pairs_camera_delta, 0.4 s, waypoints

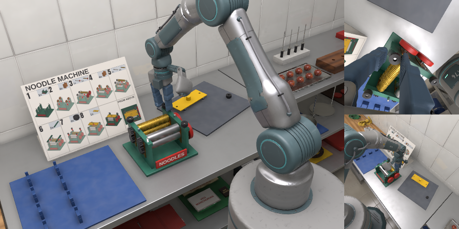R -16 -30 1413, 12 84 52, 76 26 -60, 34. Base. Camera 928, -5 -82 -57

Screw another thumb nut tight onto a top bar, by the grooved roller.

position x=+4 y=-7 z=+9 rotation rx=-2.3 ry=-37.6 rz=-26.9 | base forward=+0 left=+0 turn_left=+0.0
